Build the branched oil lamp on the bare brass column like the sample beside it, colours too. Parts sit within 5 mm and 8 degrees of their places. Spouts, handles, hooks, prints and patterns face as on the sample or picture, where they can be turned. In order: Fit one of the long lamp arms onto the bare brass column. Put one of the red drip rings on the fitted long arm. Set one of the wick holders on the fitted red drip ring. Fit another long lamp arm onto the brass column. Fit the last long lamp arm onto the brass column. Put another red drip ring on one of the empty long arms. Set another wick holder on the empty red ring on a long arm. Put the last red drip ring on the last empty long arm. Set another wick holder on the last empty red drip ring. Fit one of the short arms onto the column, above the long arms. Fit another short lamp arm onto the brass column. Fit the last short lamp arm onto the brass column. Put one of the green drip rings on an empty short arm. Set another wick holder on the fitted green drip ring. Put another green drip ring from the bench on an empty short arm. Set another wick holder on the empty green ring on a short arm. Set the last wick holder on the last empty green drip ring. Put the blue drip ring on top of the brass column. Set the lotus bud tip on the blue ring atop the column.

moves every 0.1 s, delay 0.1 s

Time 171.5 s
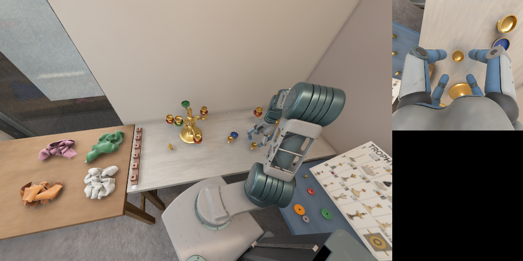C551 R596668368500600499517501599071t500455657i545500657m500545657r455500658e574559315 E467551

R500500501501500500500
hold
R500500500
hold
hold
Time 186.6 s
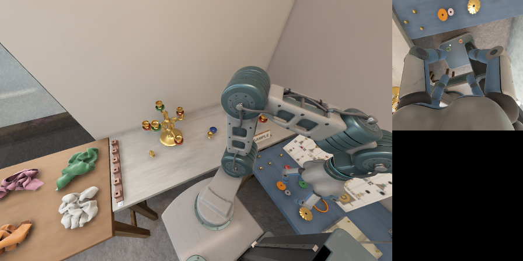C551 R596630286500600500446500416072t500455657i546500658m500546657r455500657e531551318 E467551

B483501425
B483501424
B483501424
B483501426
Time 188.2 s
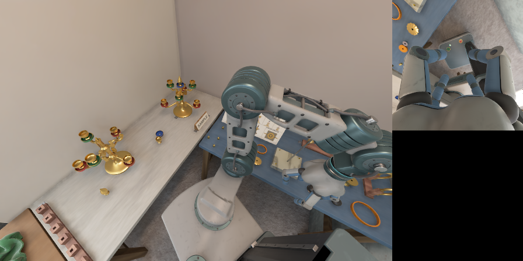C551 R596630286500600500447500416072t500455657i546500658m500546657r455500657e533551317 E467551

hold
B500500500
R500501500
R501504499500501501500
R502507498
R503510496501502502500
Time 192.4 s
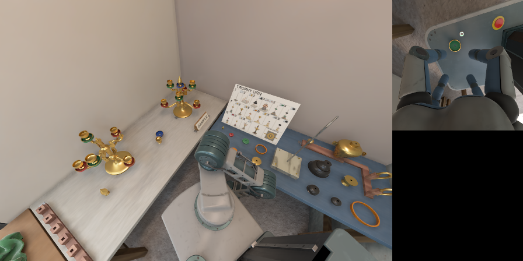C551 R541779305497600496454495411072t500455657i546500658m500546657r455500657e573649296 E467551

R499500501
hold
hold
hold
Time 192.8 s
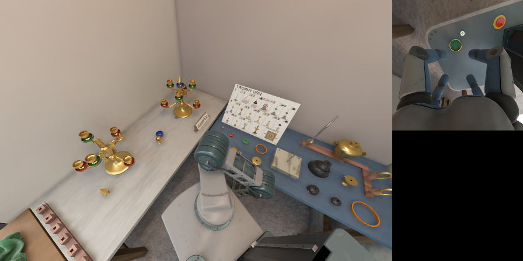C551 R540779306498600496454496412072t500455657i546500658m500546657r455500657e572649297 E467551

R500502500e502503497
R500507500e502508497
R500513500e501514499
R500519500e499519501
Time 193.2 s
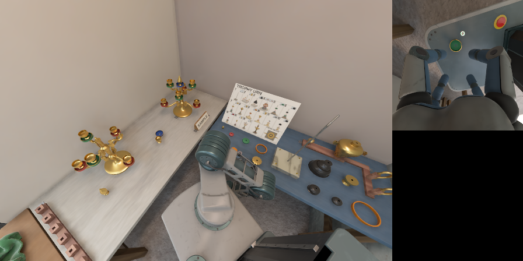C551 R540779306498600496454496412072t500455657i546500658m500546657r455500657e572649296 E467551

R500525500e497524501
R500522500e498521500
R500517500e500517500
R500517500e500517500
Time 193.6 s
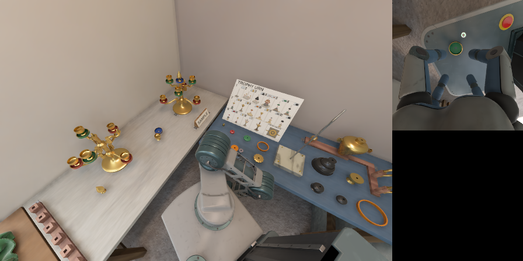C551 R540781306498600496454496412072t500455657i546500658m500546657r455500657e572650296 E467551

R500518500e500518500
R500518500e500518500
R500517500e500518500
R500517500e500517500
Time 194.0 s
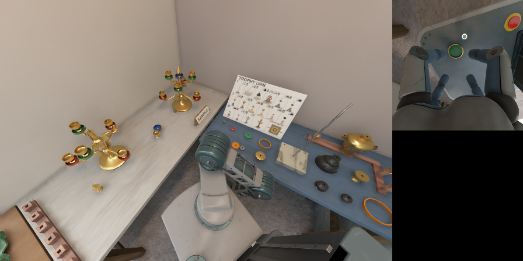C551 R540781306498600496454496412072t500455657i546500658m500546657r455500657e572650296 E467551

R500517500e500517500
R500517500e500518500
R500517500e501517500
R500519500e500519500
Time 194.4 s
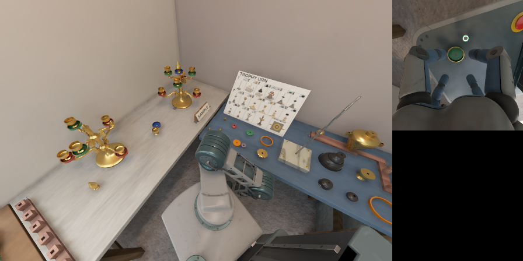C551 R540781306498600496454496412072t500455657i546500658m500546657r455500657e572650296 E467551

R500518500e500519500
R501518500e501519500
R501519500e501518501
R500517500e500518500
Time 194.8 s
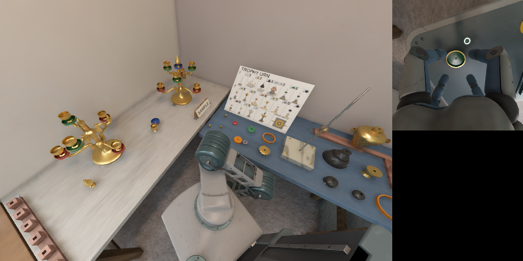C551 R540780306498600496454496412072t500455657i546500658m500546657r455500657e572650296 E467551

R500512500e502514499
R500506500e503506499
hold
hold
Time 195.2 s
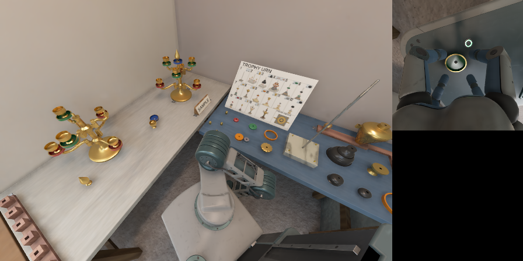C551 R540778306498600496454496411072t500455657i546500658m500546657r455500657e573649296 E467551

hold
hold
R499503500501503499500
R499506501502505498500
R498507501501507499500
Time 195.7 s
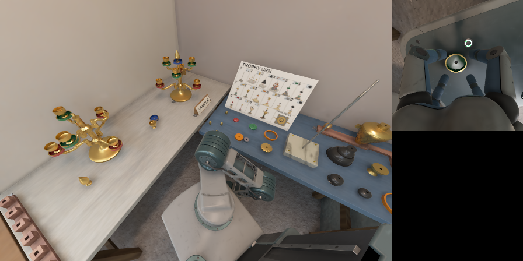C551 R540779306498600497451497413072t500455657i546500658m500546657r455500657e572649295 E467551

R498506501501507499500
R499506501
R499506501500501500500
R500504501
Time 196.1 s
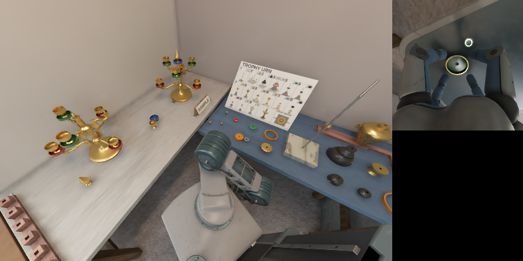C551 R540782306500600499445499417072t500455657i546500658m500546657r455500657e569652291 E467551

hold
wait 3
Rt500505500i495500500m500495500r504500500
hold
Rt500505500i495500500m500495500r504500500
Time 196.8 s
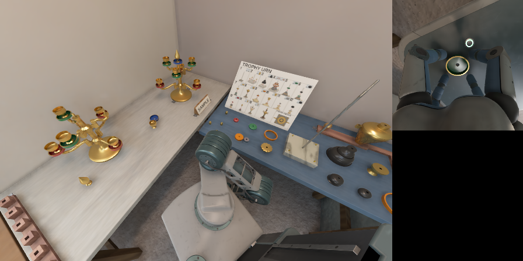C551 R540783306499600498445498417070t500456657i545500658m500545657r455500657e569653292 E467551

Rt500504500i495500500m500495500r504500500
Rt500504500i495500500m500495500r504500500
Rt500504500i495500500m500495500r504500500
Rt500504500i495500500m500495500r504500500
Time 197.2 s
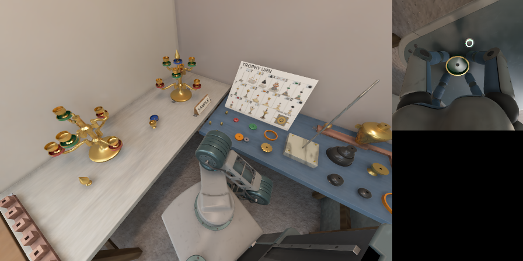C551 R540783306499600498445498417057t500462657i538500657m500538657r461500657e569653292 E467551

Rt500504500i495500500m500495500r504500500
Rt500499500i498500500m500495500r504500500
Rt500499500i500500499m500501500r504500500
R500501500t500503499i496500498m500496498r502500499
Rt500507498i490500497m500491497r507500498
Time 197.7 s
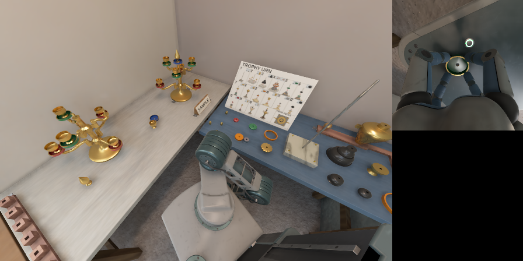C551 R540783306499600498445498417052t500464657i535500657m500535658r465500657e569653292 E467551

Rt500509498i486500496m500486496r512500496
Rt500508498i486500496m500487496
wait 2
R500499500
R500496500
R500495500
R500495500t500504499i494500498m500495499r505500499
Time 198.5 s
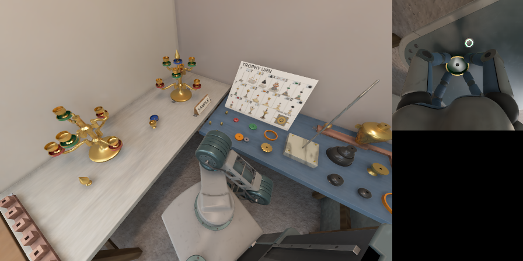C551 R540782306499600498445498417043t500468657i530500656m500529656r469500656e569652292 E467551

R500495500499500501500t500502500i497500499m500497499r503500499
R500494500498500501500i495500499m500496499r504500499
R500496500498500501500t500503499i494500498m500495498r505500498
Rt500504499i493500498m500494498r506500498
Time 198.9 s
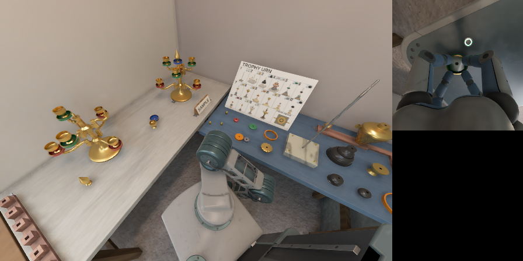C551 R540780306498600497445497417035t500472656i526500655m500525655r472500655e572651294 E467551

hold
hold
Rt500504498i493500497
hold
hold
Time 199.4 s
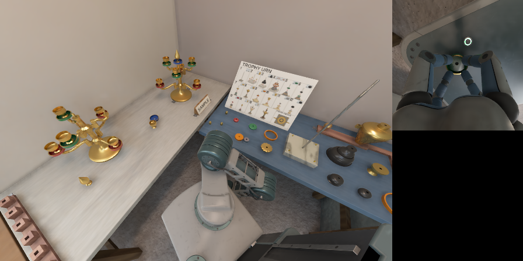C551 R540779306498600496445496417035t500472656i526500656m500525655r472500656e573651295 E467551

R500495500
R500491500
R500493500
hold
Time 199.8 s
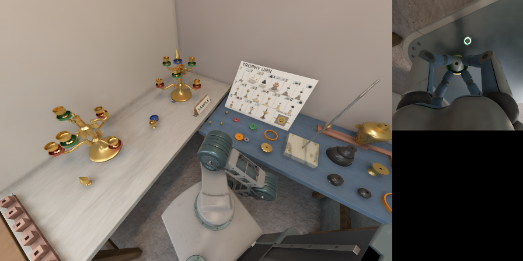C551 R540777306498600496445496417035t500472656i526500656m500525655r472500656e574649295 E467551

hold
R500500500t500503499i495500498r505500498
Rt500494502i505500502m500504502r495500502
Rt500476507i535500508m500522506r465500508
Rt500453506i579500496m500547507r421500495
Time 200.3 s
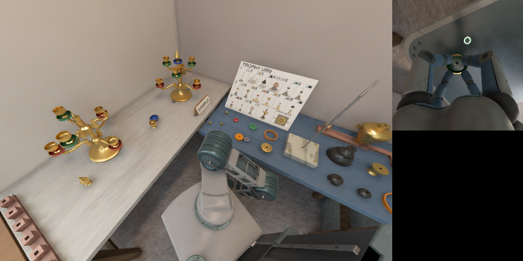C551 R540777306498600496445496417040t500468657i528500657m500527656r470500657e574649295 E467551

Rt500451501i586500482m500559501r416500481
Rt500463495i555500482m500546496r447500482
Rt500479494i522500488m500527494r478500487
Rt500490497i511500491r488500491
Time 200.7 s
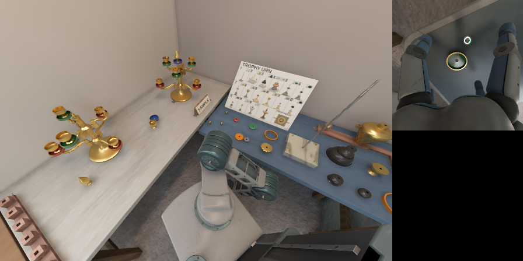C551 R540777306498600496445496417154t500413660i613500648m500586660r386500647e574649295 E467551

Ri510500492r491500493
Rt500505500i508500493m500495500
Rt500512500m500488500
hold
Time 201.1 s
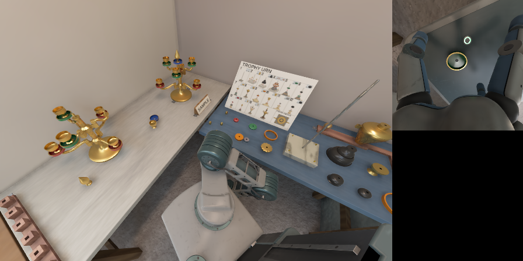C551 R540777306498600496445496417160t500411658i623500639m500589658r377500639e574649295 E467551

Rt500510499m500490499
Rt500511500m500489500
Rt500511500m500489500
Rt500512500m500488500
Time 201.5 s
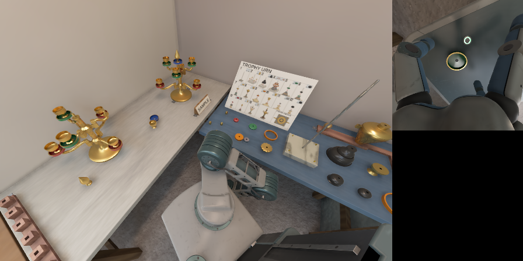C551 R540777306498600496445496417131t500426658i624500638m500575658r376500639e574649295 E467551

Rt500511500m500489500
Rt500511500m500489500
Rt500512500m500489500
Rt500512500m500489500
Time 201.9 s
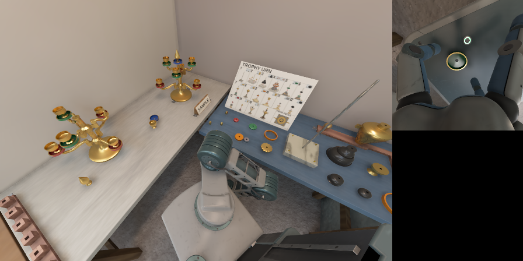C551 R540777306498600496445496417103t500440658i624500638m500562658r376500639e574649295 E467551

Rt500512500m500488500
Rt500510495m500488498
Rt500505497m500493498
Rt500503496m500495497
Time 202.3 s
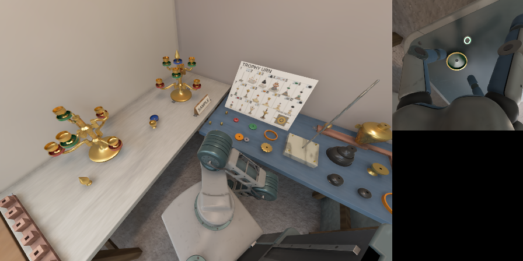C551 R540777306498600496445496417074t500455655i624500638m500548657r376500639e574649295 E467551

Rt500502500m500496500
Rt500501499m500498497
Rt500500499
hold
hold
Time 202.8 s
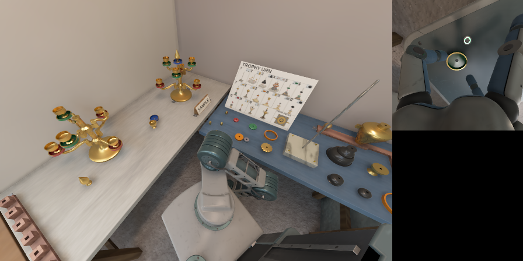C551 R540777306498600496445496417068t500457653i624500638m500543653r376500639e574649295 E467551

Rt500503493m500496489
Rt500505488m500495488
Rt500503499m500496499
Rt500501496m500499495
Rt500502499m500497498
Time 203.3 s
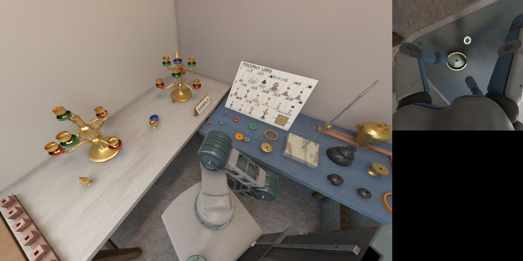C551 R540777306498600496445496417059t500461645i624500638m500539644r376500639e574649295 E467551

Rt500505496i497500503m500492495r503500503
Rt500500499i499500500m500499500r500500499
Rt500502498i498500501m500496498r501500501
Rt500498500i501500499m500503500r499500499
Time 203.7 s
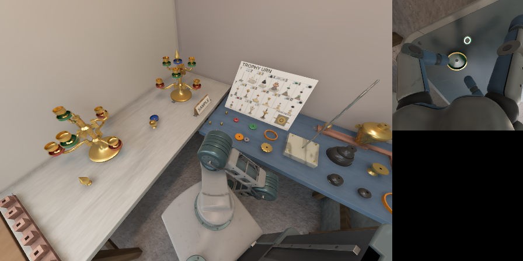C551 R540777306498600496445496417051t500464643i622500640m500534642r378500640e574649295 E467551

R500501500t500502499i498500502m500498498r501500501
R500505500t500504498i493500505m500494496r505500504e500505499
R500512500i493500506r507500506e500512499
R500517500t500496499i504500496m500506500r497500497e500517500
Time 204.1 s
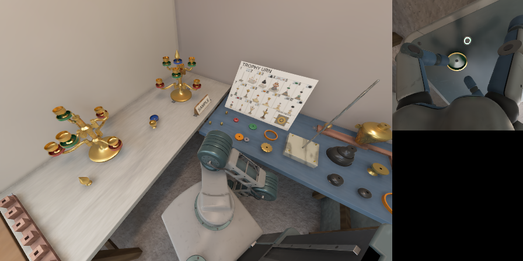C551 R540777306498600496445496417048t500465641i620500642m500533640r379500641e574650295 E467551

R500516500i507500494e501516500
R500509500
hold
hold
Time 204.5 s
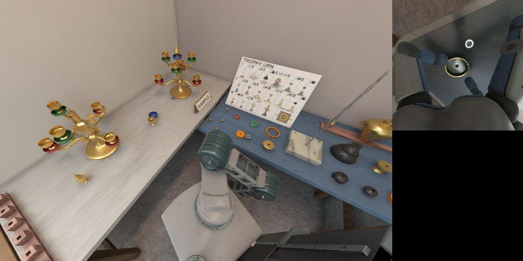C551 R540777306498600496445496417057t500462640i623500639m500537640r377500639e574649295 E467551

hold
hold
R499504501502500499500
R498507500504500498500
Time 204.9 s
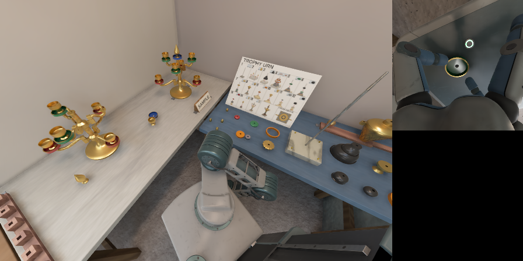C551 R540777306498600496445496416058t500462640i624500638m500538640r376500638e574649295 E467551

R499507500
R500505500
R500503500
R500502500
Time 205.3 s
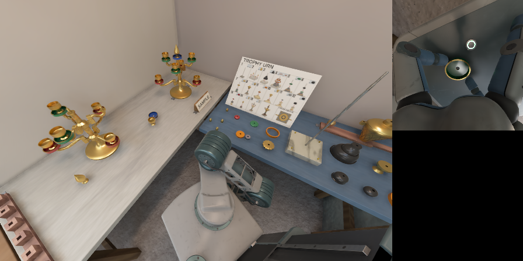C551 R539780306500600500445499416058t500462640i624500638m500538640r376500638e568651290 E467551

hold
R500501500
hold
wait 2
Rt500505488m500495488
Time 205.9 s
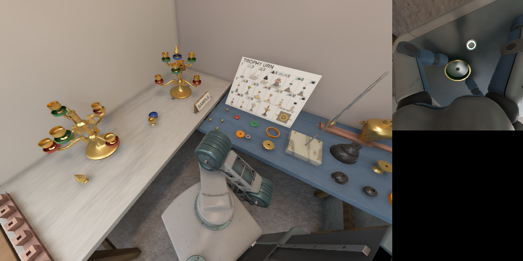C551 R539781306500600500445499416058t500462640i624500638m500538640r376500638e568651290 E467551

hold
Rt500504491m500496490
Rt500504497m500496496
Rt500505499m500496499
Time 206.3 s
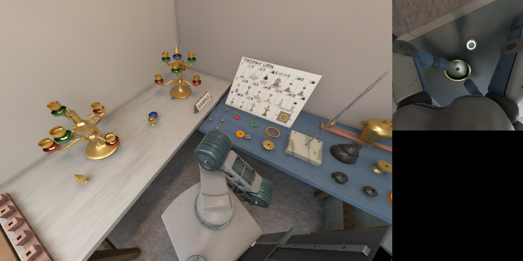C551 R539781306500600500445499416047t500467628i624500638m500533628r376500638e568651290 E467551

Rt500505499m500495499
Rt500505500m500495500
Rt500505500m500495500
Rt500505500m500495500
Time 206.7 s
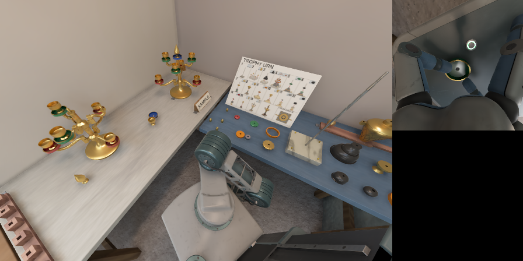C551 R539781306500600500445499416035t500474628i624500638m500527627r376500638e568651290 E467551

Rt500505500m500495500
Rt500505500m500495500
Rt500505500m500495500
Rt500505500m500495500
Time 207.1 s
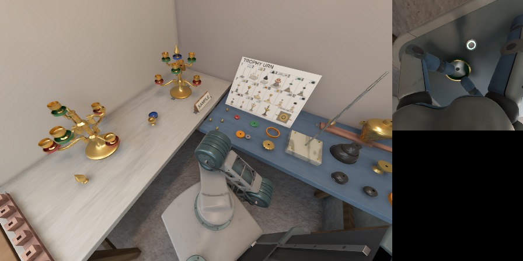C551 R539781306500600500445499416023t500480628i624500638m500521627r376500638e568651290 E467551

Rt500505500m500495500
Rt500505500m500495500
Rt500505500m500495500
Rt500505500m500495500
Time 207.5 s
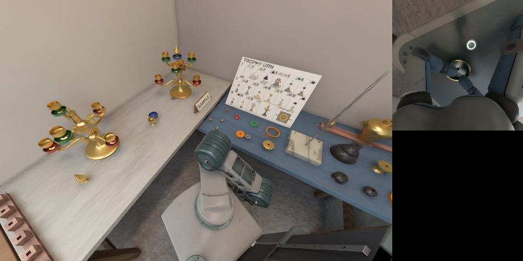C551 R539781306500600500445499416010t500487628i624500638m500515627r376500638e568651290 E467551

Rt500505500m500495500
Rt500505500m500495500
Rt500504500m500495500
Rt500501500m500497500
